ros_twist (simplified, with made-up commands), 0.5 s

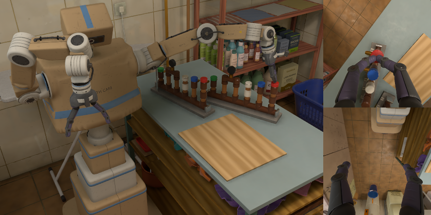R 384 -143 1116, 0 0 -100, 0 100 0, 126, tips 0 -74 146, 0 74 147. L 349 789 1017, 23 20 -95, 66 -75 0, 0, tips 0 5 146, 0 -9 146. Base. Camera 1409 -399 1826, -75 40 -53, 49 87 -4

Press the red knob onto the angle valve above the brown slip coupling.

right_twist: {linear: {x: -0.001, y: -0.002, z: 0.001}, angular: {x: 0.00, y: 0.00, z: 0.00}}
right_gripper: {position: 0.126}
right_thumb: {thumb_x: 0.000, thumb_y: 0.000, thumb_z: 0.000}
right_index: {index_x: 0.000, index_y: 0.000, index_z: 0.000}
left_twist: {linear: {x: -0.001, y: 0.000, z: 0.034}, angular: {x: 0.00, y: 0.00, z: 0.01}}
left_gripper: {position: 0.000}
left_thumb: {thumb_x: 0.000, thumb_y: -0.069, thumb_z: -0.063}
left_index: {index_x: 0.000, index_y: 0.088, index_z: -0.099}
cmd_vel: {linear: {x: 0.000, y: 0.000}, angular: {z: 0.000}}
